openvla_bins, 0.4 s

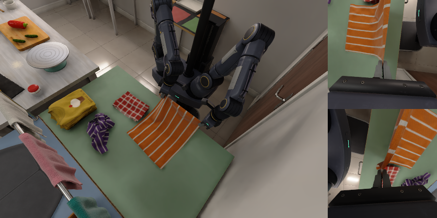R -6 -80 908, -25 49 83, -32 77 -55, 3. L 199 79 829, -34 39 85, 64 -57 52, 2. Base. Camera 1747, 7 -51 -86

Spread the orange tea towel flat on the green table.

89 166 128 155 149 117 13 87 167 128 154 149 118 0 128 128 128
